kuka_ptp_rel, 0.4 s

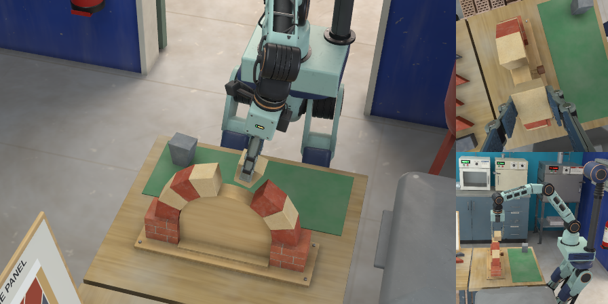R joints -4 34 9 70 -15 79 -75, 596 46 261, -1 -17 -99, -100 1 1, 49. Torso joints 368. Base. Camera 1745 302 1372, -71 -19 -68, -27 96 1

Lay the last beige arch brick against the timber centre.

PTP_REL {A1 -0.14, A2 2.35, A3 -0.19, A4 -0.98, A5 -0.82, A6 -1.52, A7 -0.18}
GRIP(39.6)
